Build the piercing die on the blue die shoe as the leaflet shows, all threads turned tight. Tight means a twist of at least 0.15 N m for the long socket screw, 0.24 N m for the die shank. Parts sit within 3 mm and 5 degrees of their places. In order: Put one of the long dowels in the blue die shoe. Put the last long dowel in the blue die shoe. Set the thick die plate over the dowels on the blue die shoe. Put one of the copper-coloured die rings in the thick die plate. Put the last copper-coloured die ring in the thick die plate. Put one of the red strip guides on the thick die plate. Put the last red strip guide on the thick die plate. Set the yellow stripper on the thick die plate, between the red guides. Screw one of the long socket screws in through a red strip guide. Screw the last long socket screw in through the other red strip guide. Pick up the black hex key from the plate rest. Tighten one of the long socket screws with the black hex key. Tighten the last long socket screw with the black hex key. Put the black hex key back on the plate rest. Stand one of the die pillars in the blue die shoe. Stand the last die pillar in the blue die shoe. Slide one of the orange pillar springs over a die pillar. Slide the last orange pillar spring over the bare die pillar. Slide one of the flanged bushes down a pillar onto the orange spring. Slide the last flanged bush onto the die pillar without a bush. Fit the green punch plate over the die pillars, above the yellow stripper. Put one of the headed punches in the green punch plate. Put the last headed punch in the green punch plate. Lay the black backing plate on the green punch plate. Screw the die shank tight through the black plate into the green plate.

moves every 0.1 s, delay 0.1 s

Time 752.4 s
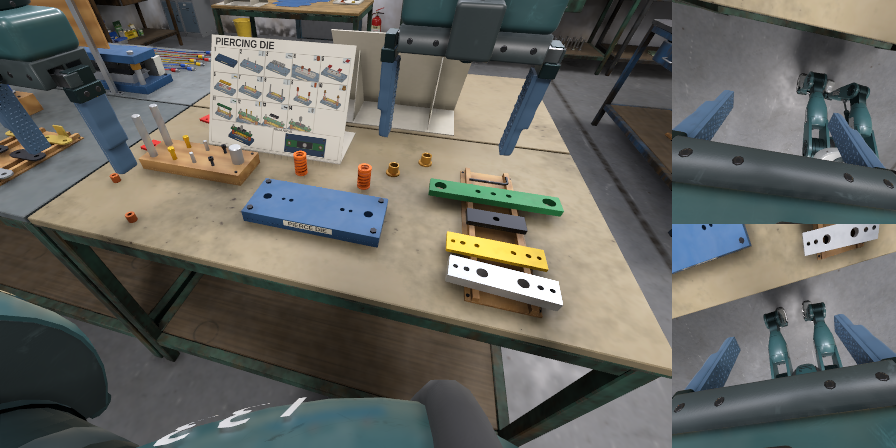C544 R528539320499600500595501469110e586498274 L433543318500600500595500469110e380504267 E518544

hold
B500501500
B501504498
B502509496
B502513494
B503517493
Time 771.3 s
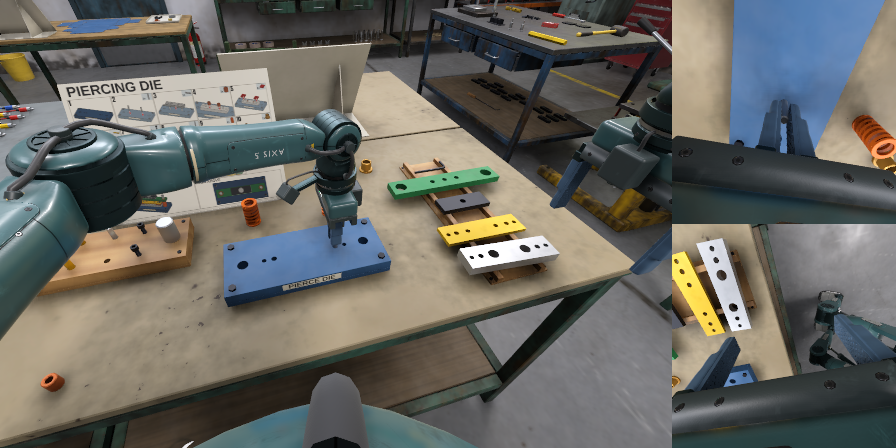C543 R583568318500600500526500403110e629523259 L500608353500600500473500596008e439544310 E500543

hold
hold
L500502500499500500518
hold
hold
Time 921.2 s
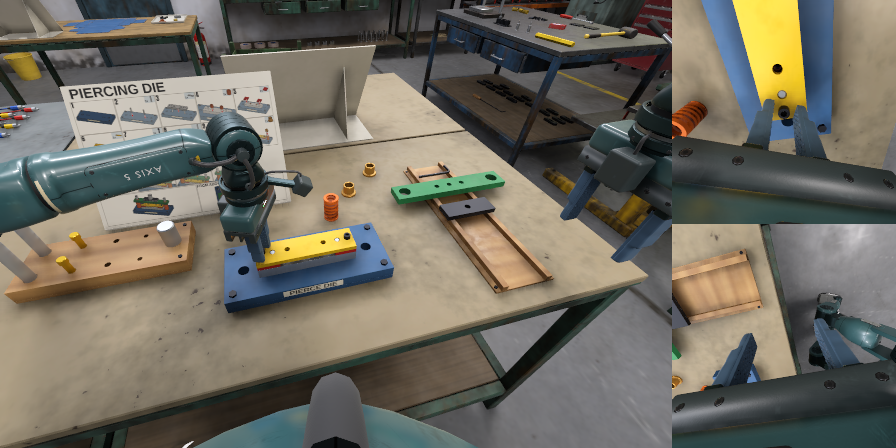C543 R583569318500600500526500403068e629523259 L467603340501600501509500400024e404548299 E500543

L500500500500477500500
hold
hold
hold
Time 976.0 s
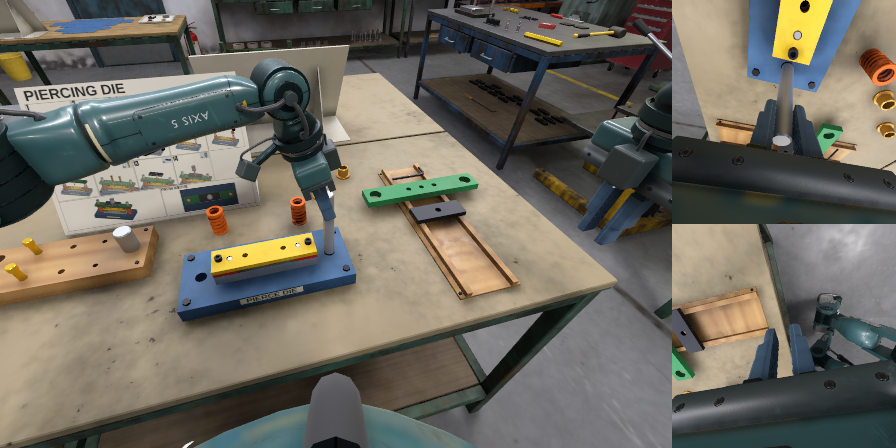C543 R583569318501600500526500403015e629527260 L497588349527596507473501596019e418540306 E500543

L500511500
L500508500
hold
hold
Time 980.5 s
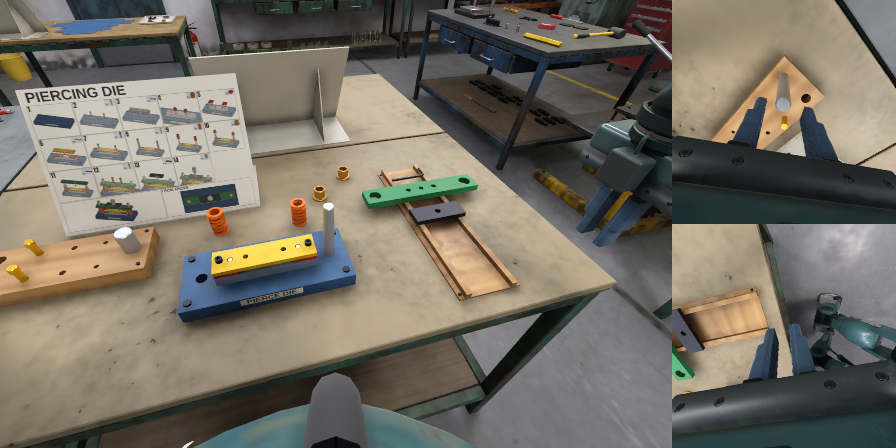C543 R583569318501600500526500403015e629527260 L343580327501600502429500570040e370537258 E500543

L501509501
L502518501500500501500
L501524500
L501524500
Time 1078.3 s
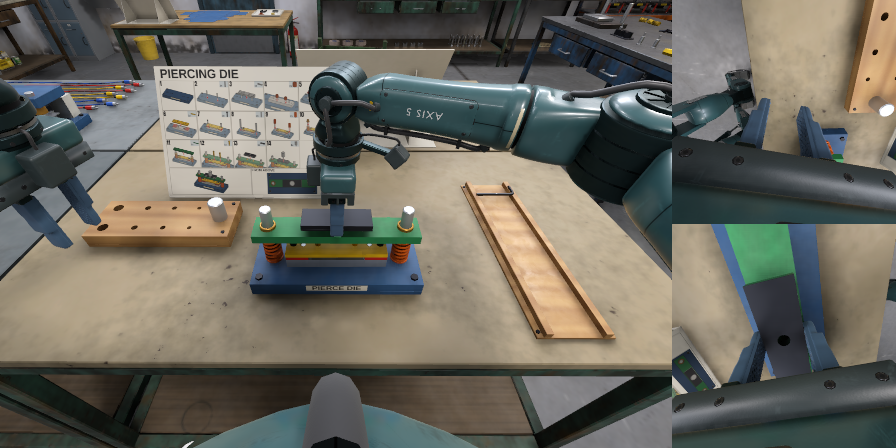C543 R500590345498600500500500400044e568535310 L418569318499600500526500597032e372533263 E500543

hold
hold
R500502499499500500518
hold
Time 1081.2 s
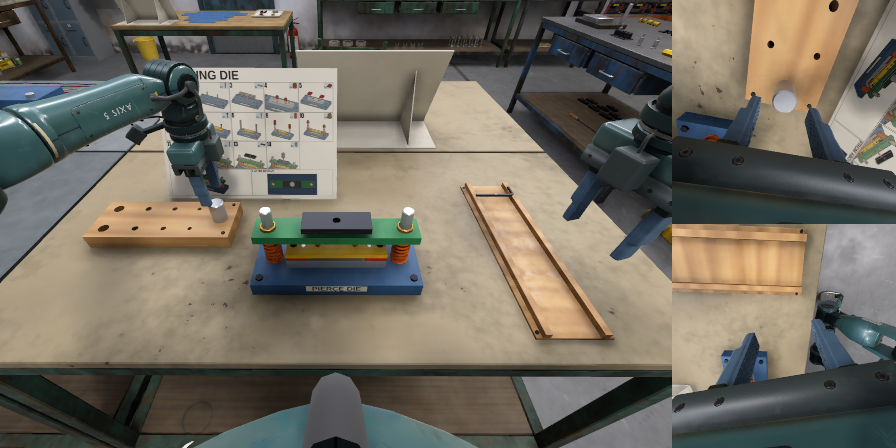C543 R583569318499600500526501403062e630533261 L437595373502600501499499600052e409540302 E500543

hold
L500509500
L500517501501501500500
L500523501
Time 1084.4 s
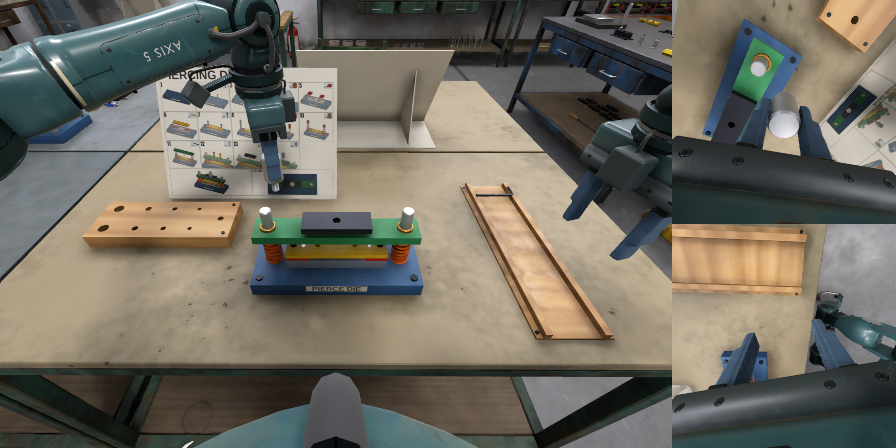C543 R583569318499600500525500403062e630533262 L483569352501600501463499593031e425527307 E500543

L550510478500488500500
L537512484500491500500
L523511490500494500500
L510506495
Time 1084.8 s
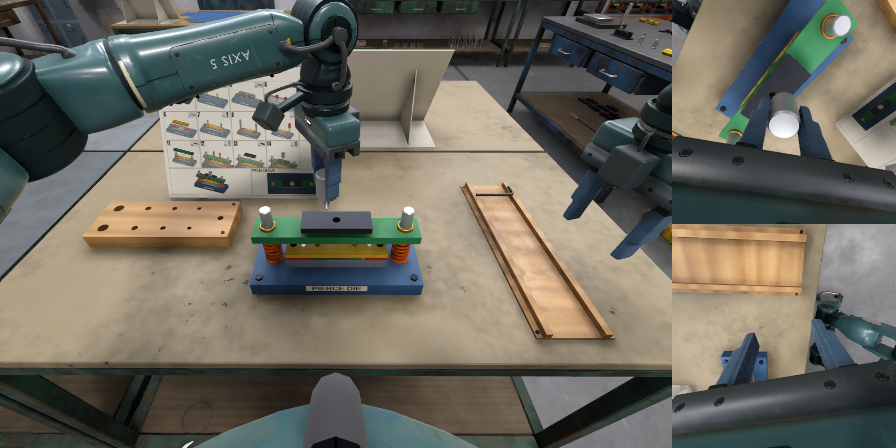C543 R583569318499600500525500403062e629533262 L500574345500600501450499587031e435528309 E500543

hold
hold
hold
hold
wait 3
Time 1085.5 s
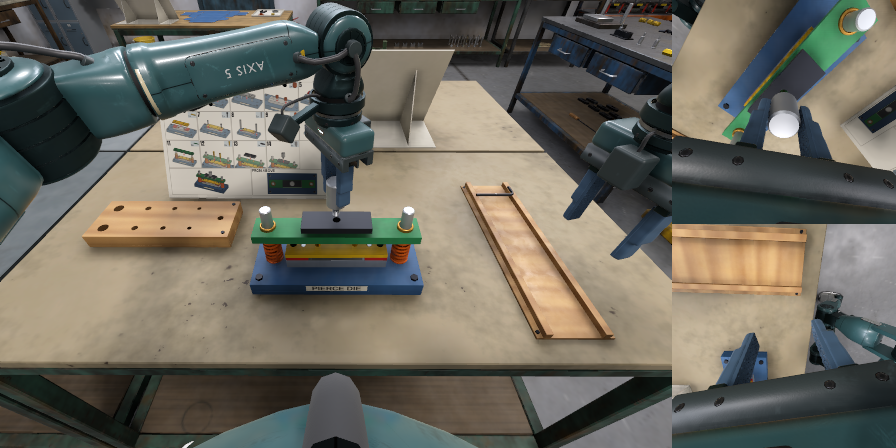C543 R583569318499600500525500403062e630533262 L500575345500600501450500587031e435528309 E500543

L500499501
hold
L500499500
hold
L500501499
L500504499500499499500
L500507500
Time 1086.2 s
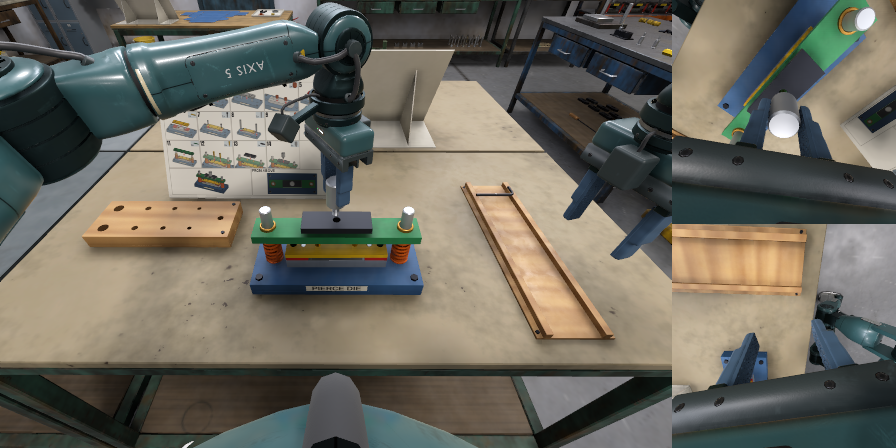C543 R583569318499600500525500403062e630533262 L501575345500600501450500586031e435529309 E500543

L500508500
L501509500
L501511499
L500511499
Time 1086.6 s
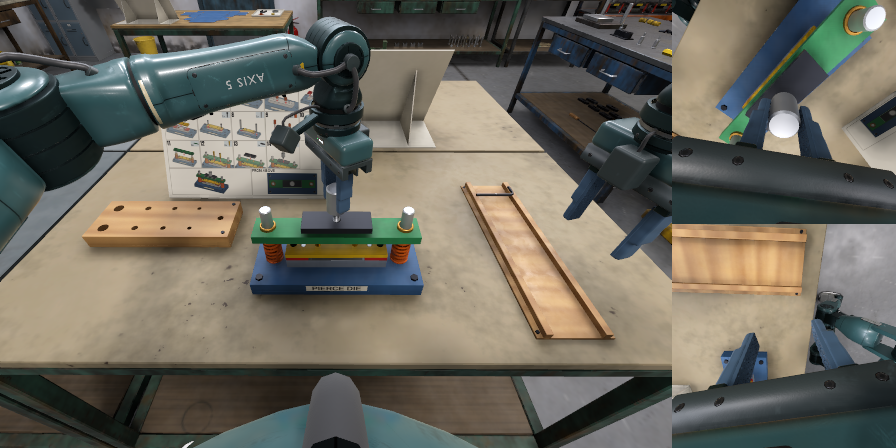C543 R583569318499600500525500403062e630533262 L501580345501600501449500586031e434531309 E500543

L500509500
L500505500
hold
hold
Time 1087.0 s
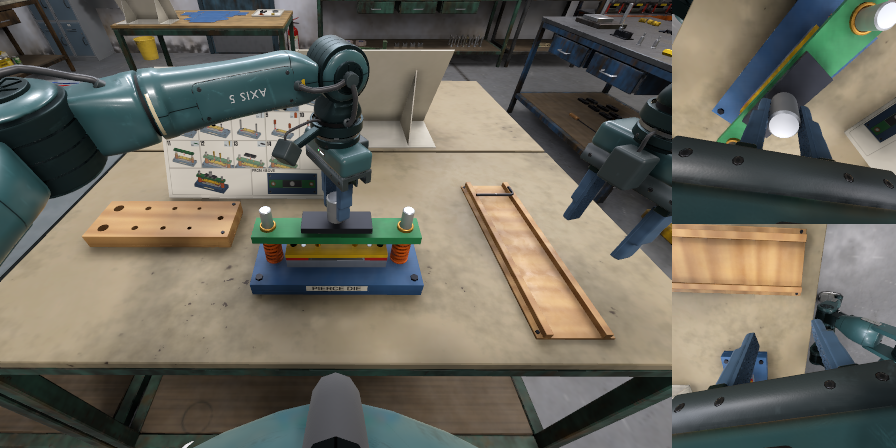C543 R583569318499600500525500403062e630533262 L501582345501600501449500586031e434532310 E500543

L500501500500521500500
L500501500500543500500
L501501500500552500500
L501501500500552500500
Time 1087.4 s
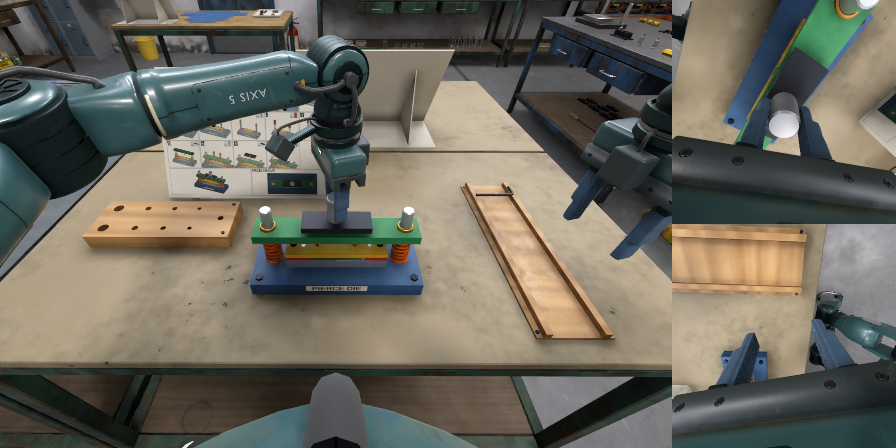C543 R583569318499600500525500403062e630533262 L501582345501600501495499600031e434533310 E500543

L501501500500553500500
L501501500500553500500
L501501500500552500500
L501501500500552500500
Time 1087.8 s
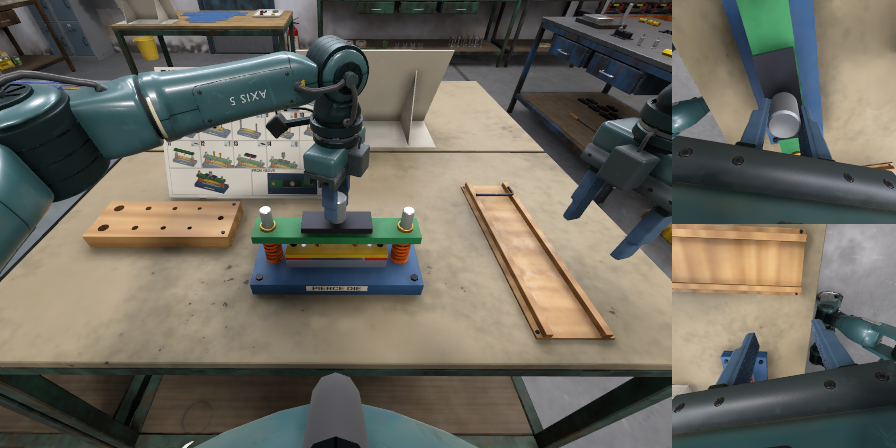C543 R583569318499600500525500403062e630533262 L501582345502600500558499582031e434534310 E500543

L501501500501553500500
L501501500501553500500
L501501500501553500500
L501501500501553500500
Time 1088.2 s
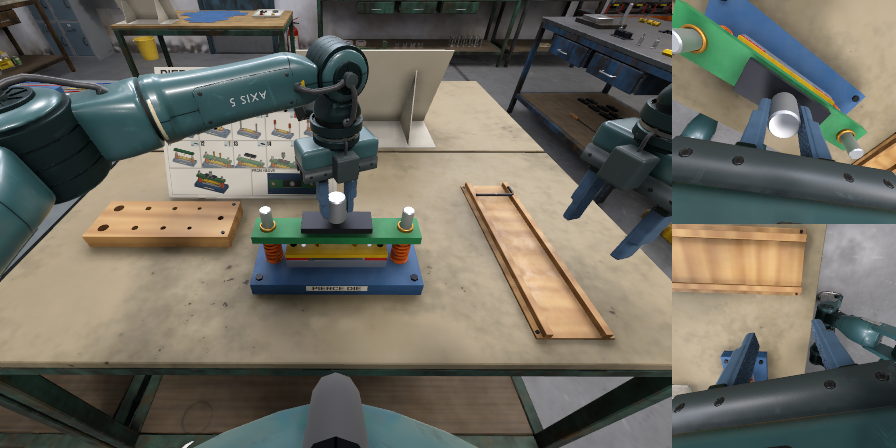C543 R583569318499600500525500403062e630533262 L501582345502600500598499519031e434534310 E500543

L501501500501552500500
L501500500501552500500
L501500499501553500500
L501500499501550500500
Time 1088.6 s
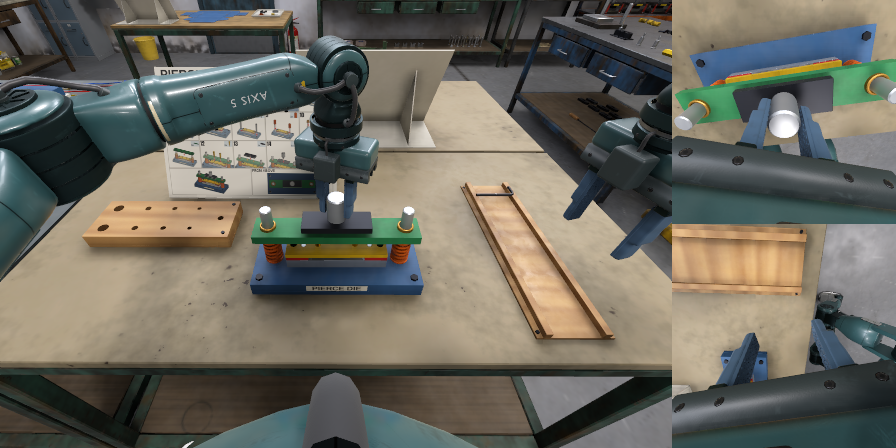C543 R583569318499600500525500403062e630533262 L501582345501600500585499447031e434535310 E500543

L501500500501532500500
L502500500500512500500
hold
hold
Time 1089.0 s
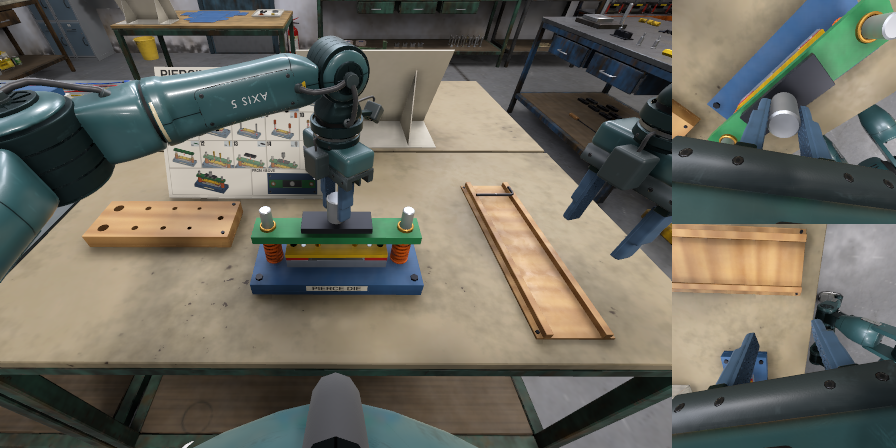C543 R583569318499600500525500403062e630533262 L501582345501600500559499419031e435535310 E500543

L501501499501500500512
hold
hold
hold
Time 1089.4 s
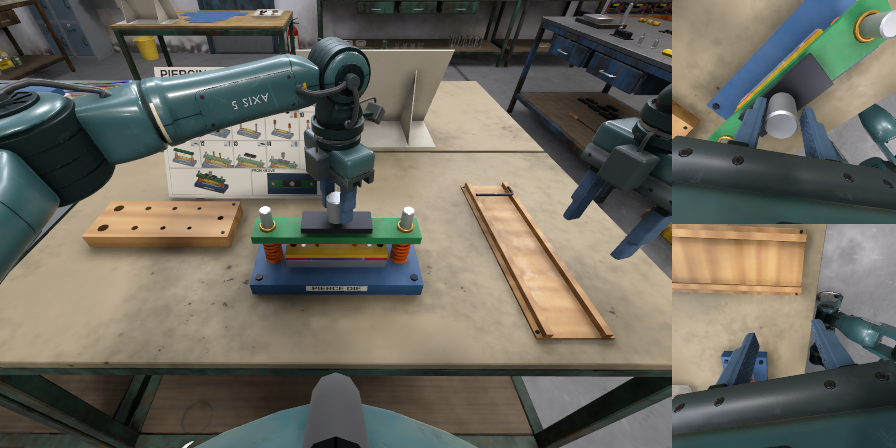C543 R583569318499600500525500403062e630533262 L501583345501600500558500419043e434535310 E500543

L500500501500496500500
L500499501500478499500
L500498500500458499500
L499499500500448500500
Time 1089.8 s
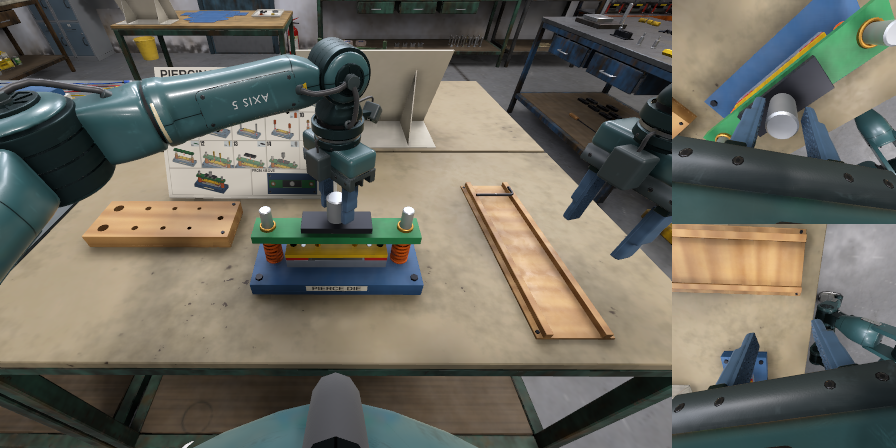C543 R583569318499600500525500403062e630533262 L501583345502600501574499433043e434535310 E500543

L500500500500447500500
L500500500500446500500
L500500500500446499500
L500500500499446499500
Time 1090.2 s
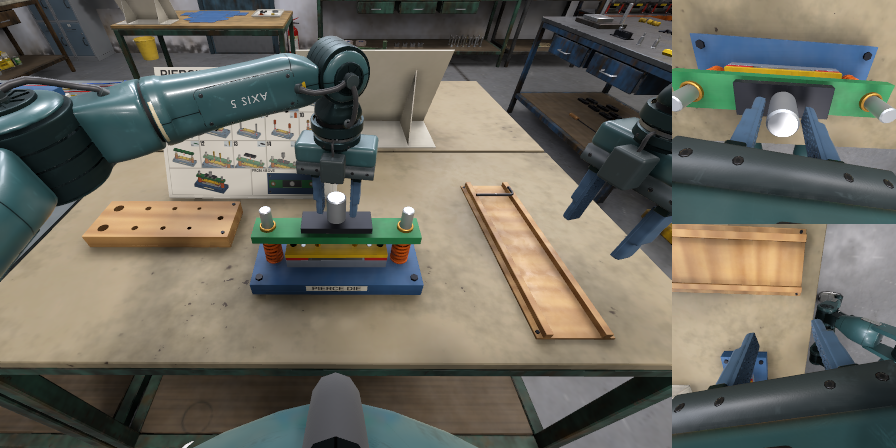C543 R583569318499600500525500403062e630533262 L501582345501600501600499504043e434535310 E500543

L500500500499446500500
L500500500500446500500
L500500500500446500500e498495499
L500500500500445499500
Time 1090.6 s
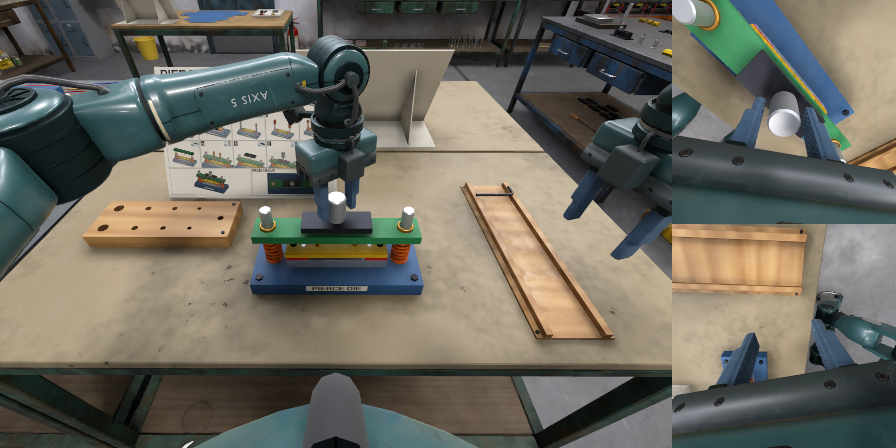C543 R583569318499600500525500403062e630533262 L501582345501600500561499579043e434534310 E500543

L500500500500446500500
L500500500500446500500
L500500500500446500500
L500500500500446499500
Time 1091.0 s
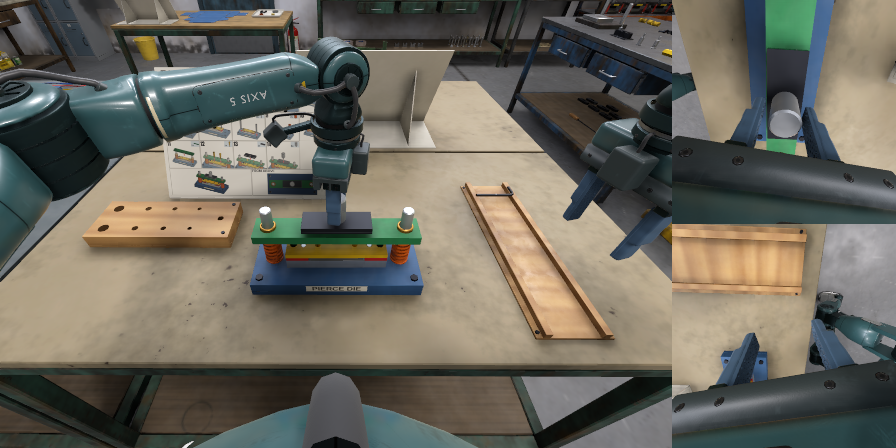C543 R583569318499600500525500403062e630533262 L501582345501600501486499599043e434533310 E500543

L500500500500447499500
L500499500500446500500
L500500500500446500500
L500500500500446500500
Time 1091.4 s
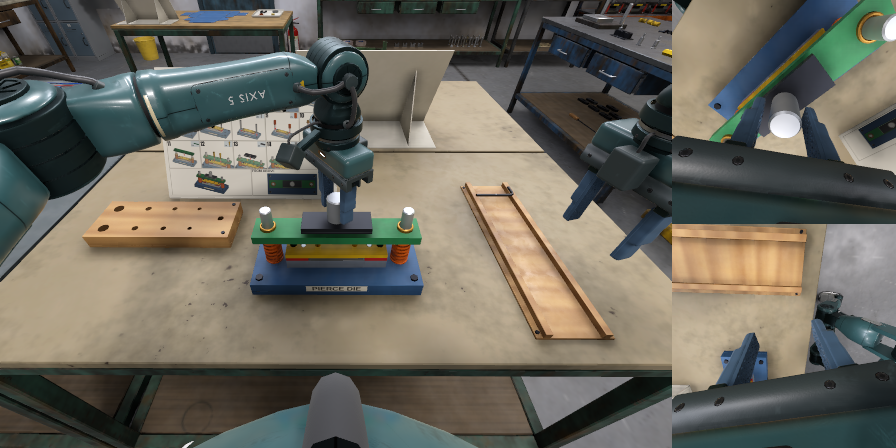C543 R583569318499600500525500403062e630533262 L501582345501600501427500568043e434532310 E500543

L500500500500446500500
L500500500500446500500
L500500500500446499500
L500500500500447499500e499494499
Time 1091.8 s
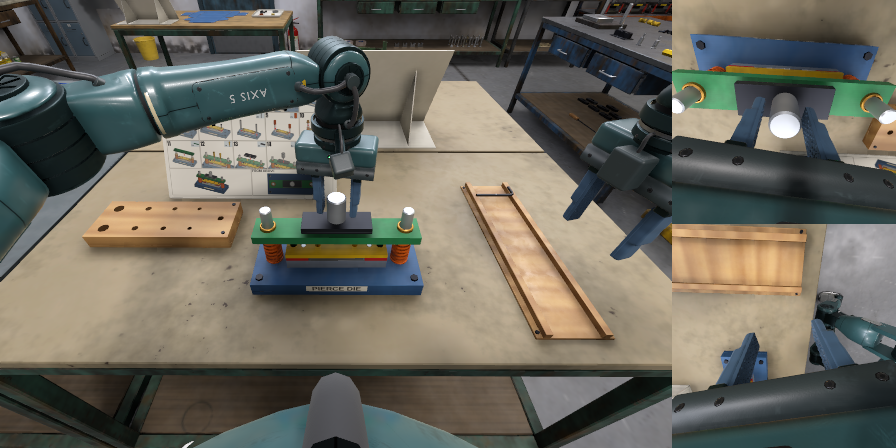C543 R583569318499600500525500403062e630533262 L501582345501600501400501497043e434532309 E500543

L499500500499447500500
L500500500499446500500
L500500500500445500500
L500500500500445500500
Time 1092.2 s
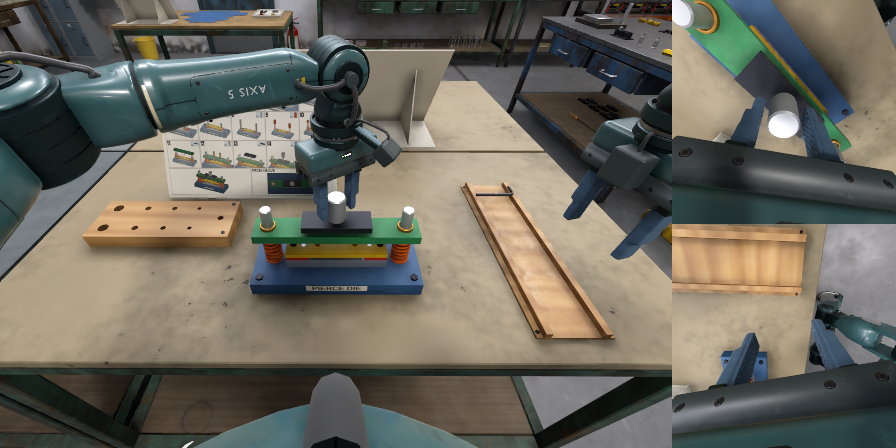C543 R583569318499600500525500403062e630533262 L501582345501600501439501421043e434529309 E500543

L500500500500446499500
L500500500500446499500
L500500500500450500500
L500500500500468500500
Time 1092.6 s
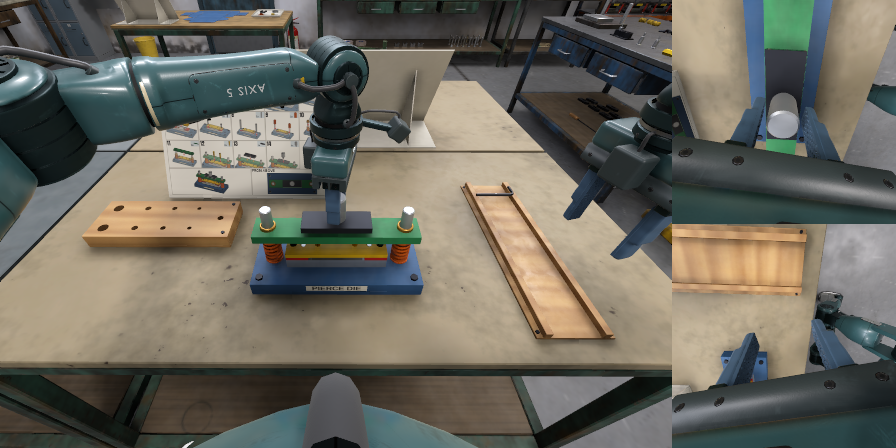C543 R583569318499600500525500403062e630533262 L501582345502600501502501400043e434528309 E500543

L500500500500488500500
hold
hold
L500500500500500500460
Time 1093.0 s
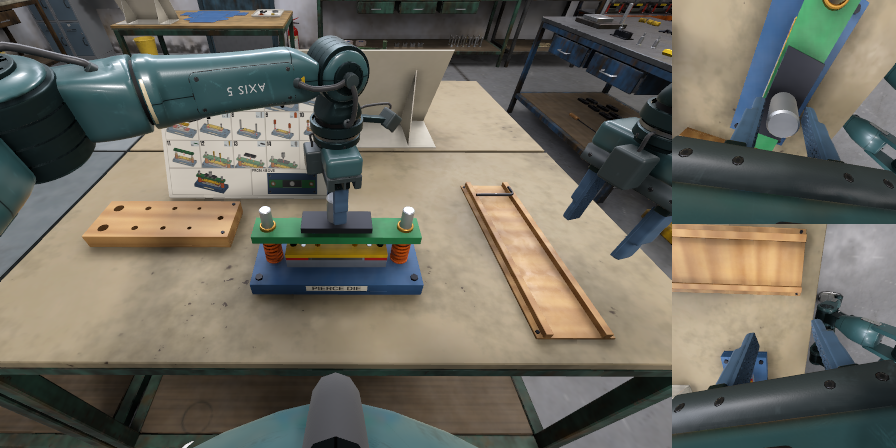C543 R583569318499600500525500403062e630533262 L501582345501600501521501402043e434528309 E500543

L500500500500500500460
L500500500500500500460
L500500500500500500465
hold
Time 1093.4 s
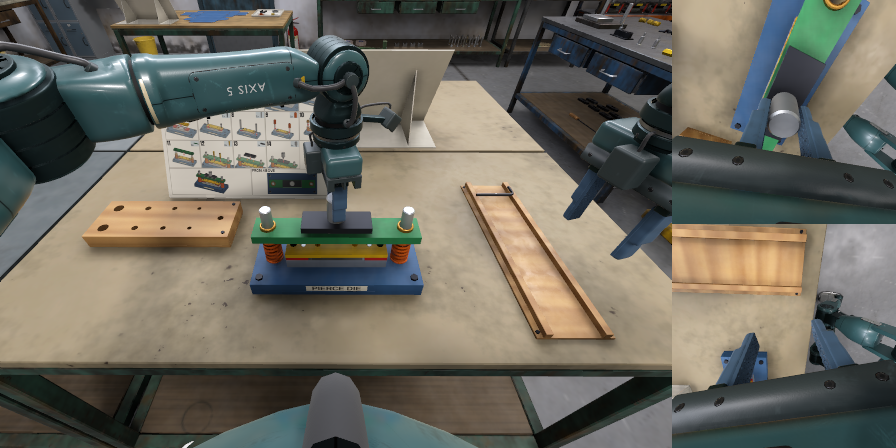C543 R583569318499600500525500403062e630533262 L501582345501600501521501402031e434528309 E500543

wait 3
L501500499500504500500
L501500499500523500500
L501500499500544500500
L501500499500556500500
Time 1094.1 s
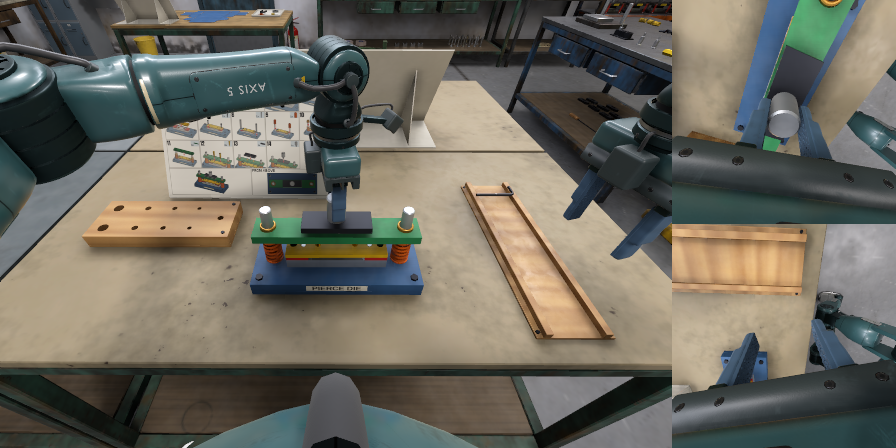C543 R583569318499600500525500403062e630533262 L501582345501600501500501400031e434528309 E500543

L501500499500559500500
L501500499500559500500
L501500499500558500500
L501500499500558501500
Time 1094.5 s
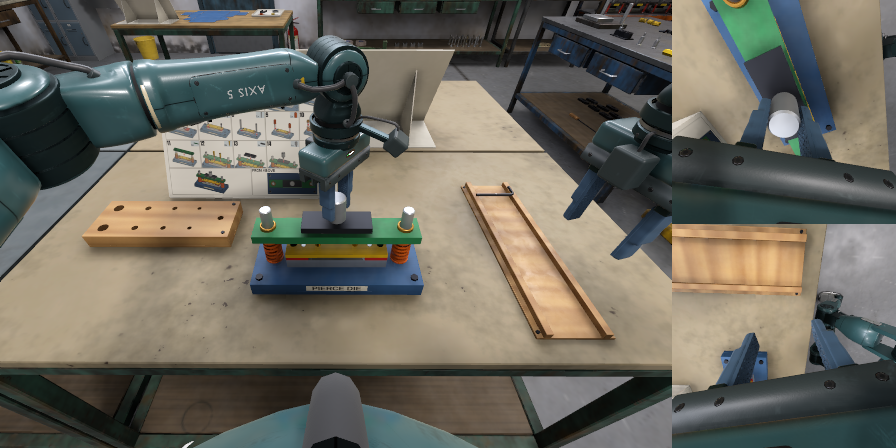C543 R583569318499600500525500403062e630533262 L501582345502600501426502432031e434530309 E500543

L501500499500559501500
L501500500501559500500
L501500500501559500500
L501500500501559500500
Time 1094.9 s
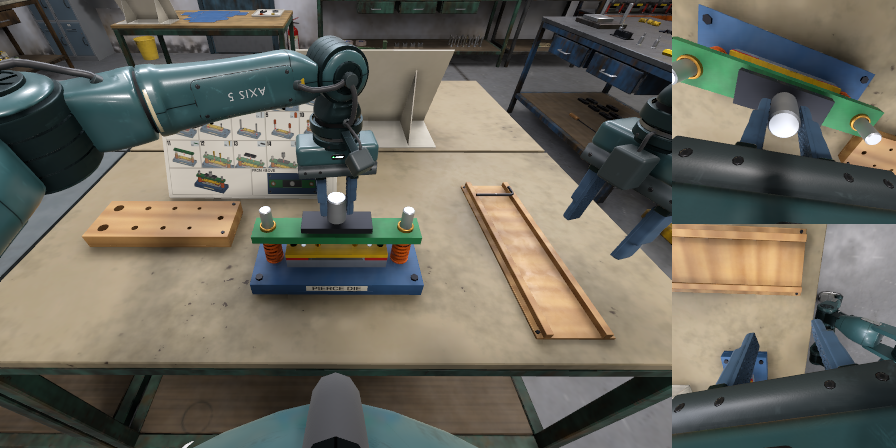C543 R583569318499600500525500403062e630533262 L501582345502600500401502510031e434532309 E500543

L501500500501558500500
L501500500501558500500
L501500500501558500500
L501500500501557500500
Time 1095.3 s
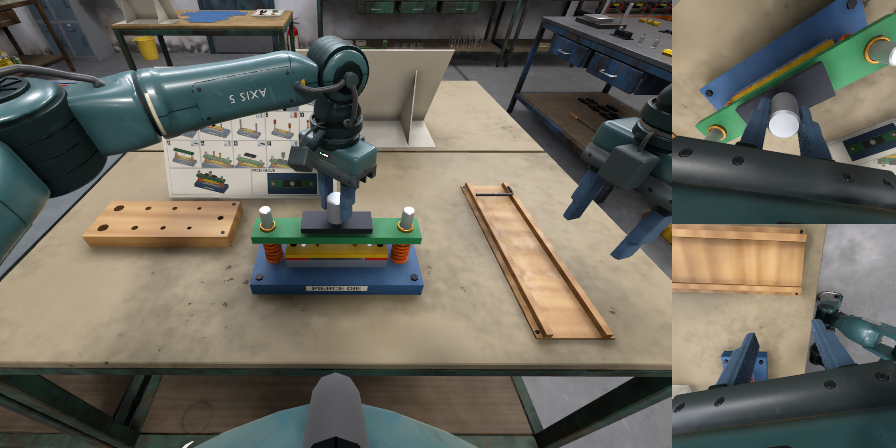C543 R583569318499600500525500403062e630533262 L501582345501600500450501587031e434533310 E500543

L501500500501558500500
L501500500501558500500
L501500500501558499500
L501500500501558499500
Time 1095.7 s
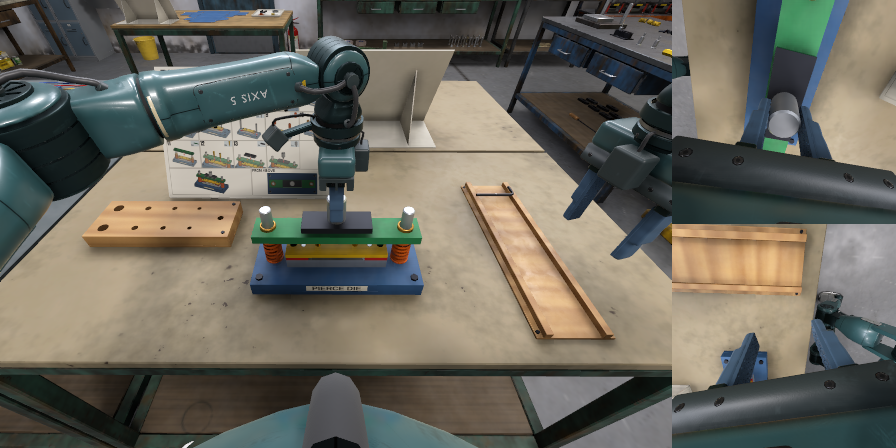C543 R583569318499600500525500403062e630533262 L501582345501600500521500598031e434533310 E500543

L501500500500558499500
L501500500500559499500
L501500499501558499500
L501500499501558499500
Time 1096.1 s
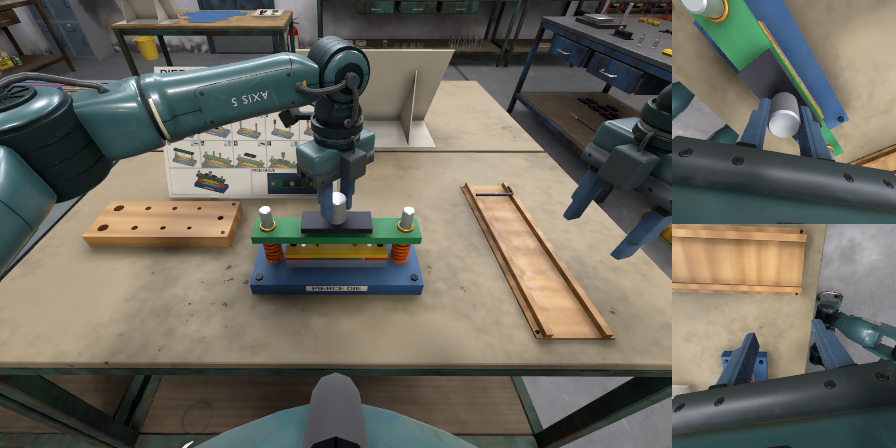C543 R583569318499600500525500403062e630533262 L501583345501600500591499541031e434534310 E500543

L501500500500558499500
L501500500500557499500
L501500499500558499500
L501500499500558499500
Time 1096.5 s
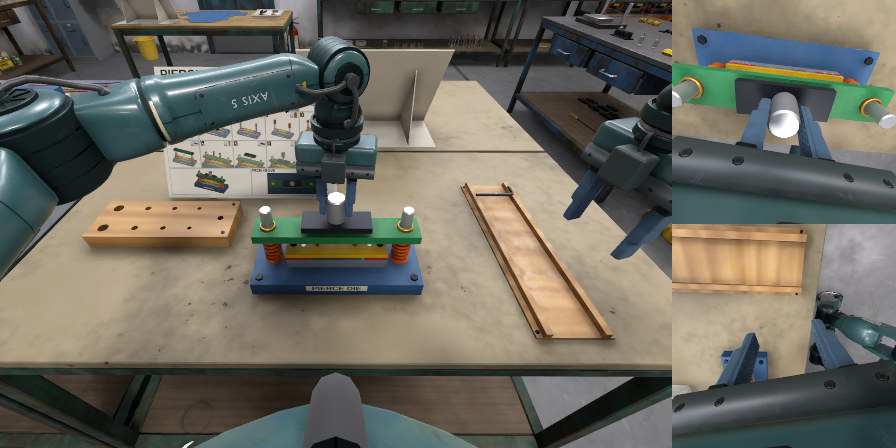C543 R583569318499600500525500403062e630533262 L501583345501600501595500470031e434535310 E500543

L501500499500555499500
L501500499500535499500
hold
hold
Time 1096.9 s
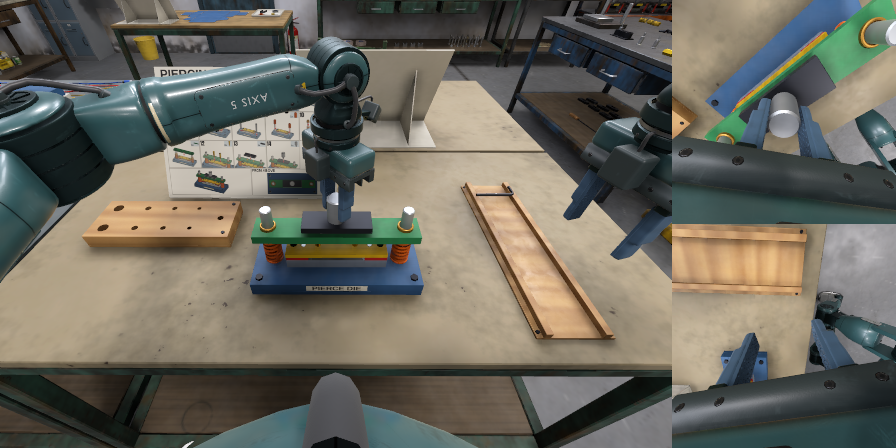C543 R583569318499600500525500403062e630533262 L501583345501600501559500419031e434535310 E500543

hold
L501500499500500499512
hold
hold
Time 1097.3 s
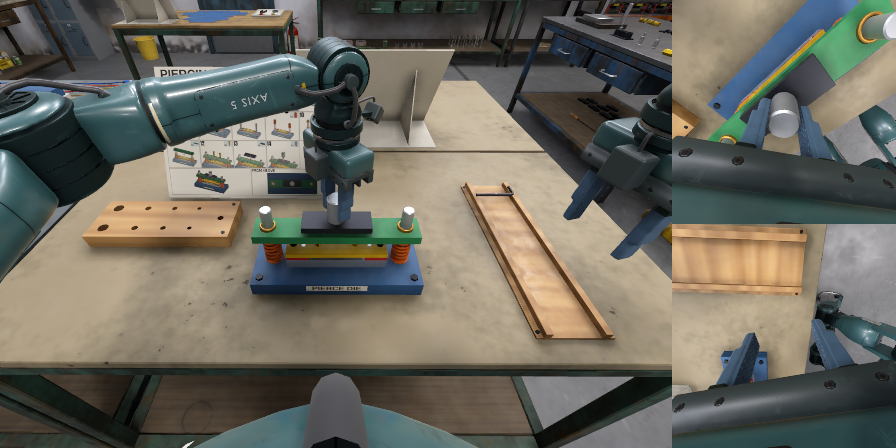C543 R583569318499600500525500403062e630533262 L501583345501600501559500419040e434535310 E500543

hold
L500500501500487500500
L500500501499465500500
L500500500499448500500
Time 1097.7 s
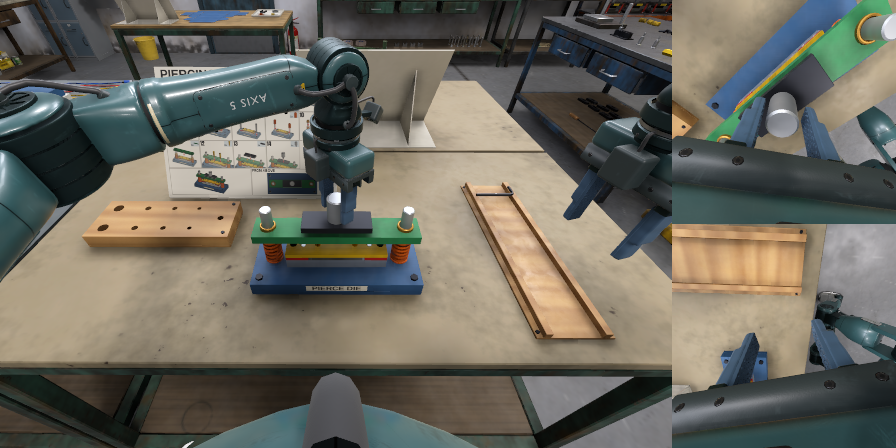C543 R583569318499600500525500403062e630533262 L501583345501600501569500427043e434535310 E500543

L500500500500443500500
L500500500500443500500
L500500500500442500500
L500500500500442500500
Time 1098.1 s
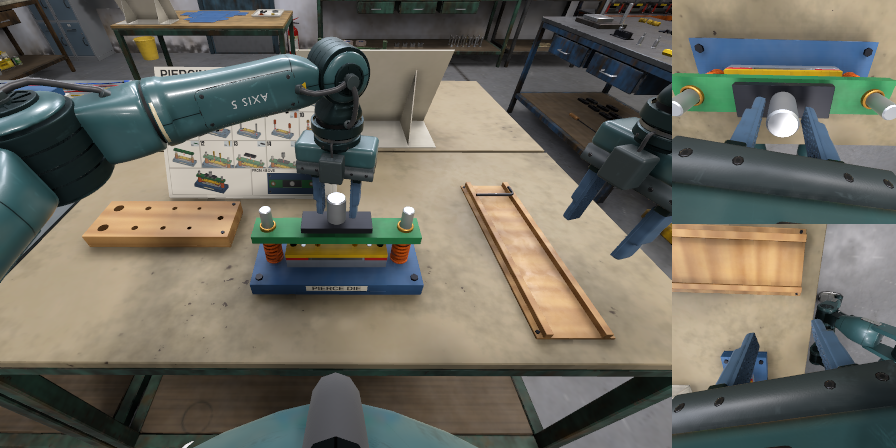C543 R583569318499600500525500403062e630533262 L501583345501600500600499500043e434535310 E500543

L500500500500442499500
L500500500500442499500e497495499
L499500500500442500500
L500499500500442500500
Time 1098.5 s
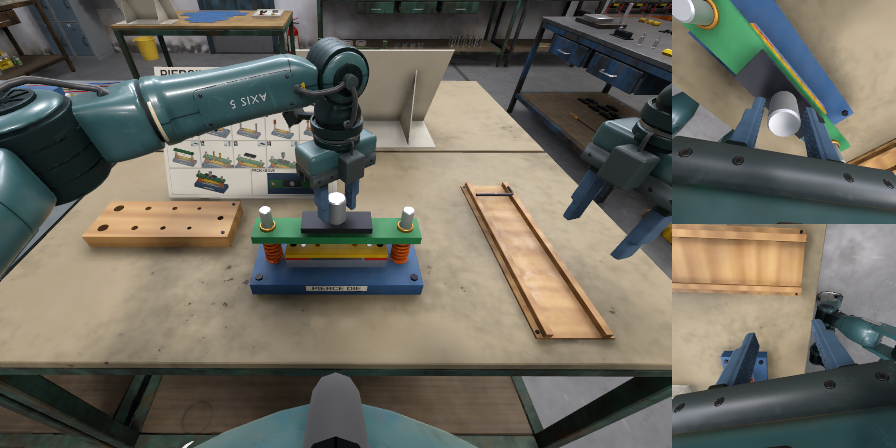C543 R583569318499600500525500403062e630533262 L501583345502600501567498575043e434533310 E500543

L500500500500442500500
L500500500500442499500
L500500500500442499500
L500500500500443499500
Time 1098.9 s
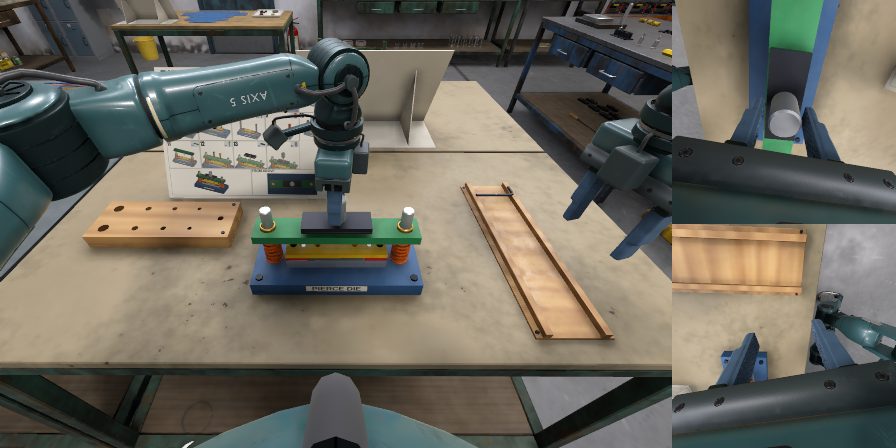C543 R583569318499600500525500403062e630533262 L501583345502600501489499599043e434533310 E500543

L500500500499442500500
L500500500499442500500
L500500500500442500500
L500500500500443500500
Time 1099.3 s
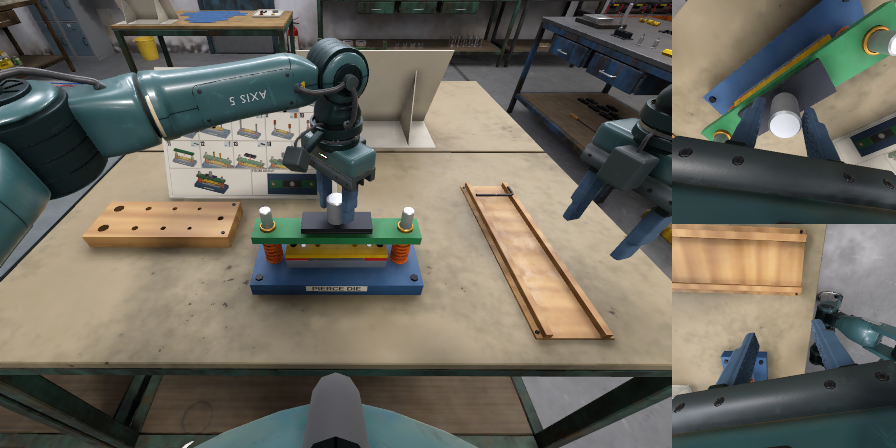C543 R583569318499600500525500403062e630533262 L501583345501600500419501558043e434532310 E500543

L500500500500442500500
L500500500500442500500
L500500500500442500500
L500500500500442500500
